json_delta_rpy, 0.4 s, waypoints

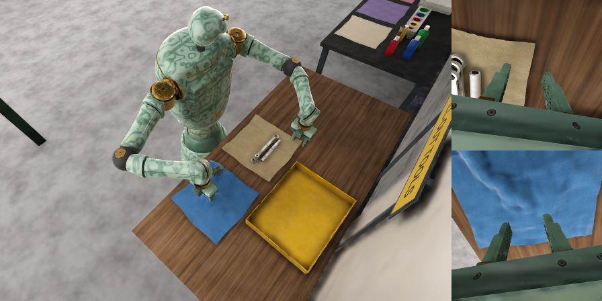R 448 -399 105, 0 1 -100, 100 0 0, 48. L 592 127 47, -1 -1 -100, 100 -2 -1, 48. Base. Camera 831 -649 1106, -39 39 -83, 76 65 -5

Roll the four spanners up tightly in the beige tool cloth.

{"right": {"position": {"x": 81.2, "y": 127.4, "z": -22.1}, "rotation": {"roll": 4.1, "pitch": 2.1, "yaw": -0.4}}, "left": {"rotation": {"roll": 0.1, "pitch": 0.0, "yaw": 0.0}}, "base": {"forward": -0.1, "left": -0.2, "turn_left": 0.0}}
